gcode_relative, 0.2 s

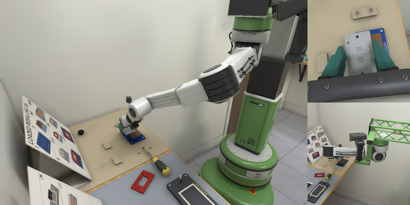R 740 -364 75, -12 -66 -75, -98 18 0, 55. Base. Camera 1189 316 630, -61 -64 -47, -71 70 -3

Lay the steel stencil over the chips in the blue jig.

G91 G1 X-18.9 Y3.8 Z-7.1 A0.0 B0.0 C-0.4 S49.2
